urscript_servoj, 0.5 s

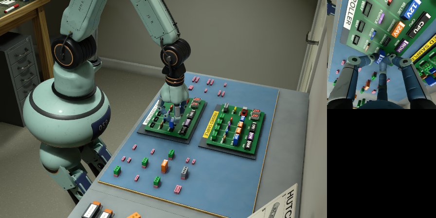R joints 7 13 125 2 34 -10, 363 -42 933, -1 0 -100, 100 3 -1, 6, tips 0 -15 145, 5 8 142, -5 8 142. Torso joints 269. Base. Camera 687 -1028 1684, -28 78 -56, 94 35 1
servoj([0.1140, 0.2240, 2.1821, 0.0329, 0.6006, -0.1662])
rq_move(244)
set_thumb([0.000, -0.015, 0.145])
set_index([0.005, 0.008, 0.142])
set_middle([-0.005, 0.008, 0.142])
set_torso([0.269])
set_base([0.000, 0.000, 0.0000])

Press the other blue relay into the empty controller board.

servoj([0.1179, 0.2435, 2.1886, 0.0354, 0.5746, -0.1551])
rq_move(189)
set_thumb([0.000, 0.020, 0.120])
set_index([-0.026, -0.015, 0.108])
set_middle([0.026, -0.015, 0.108])
set_base([0.000, 0.000, 0.0001])
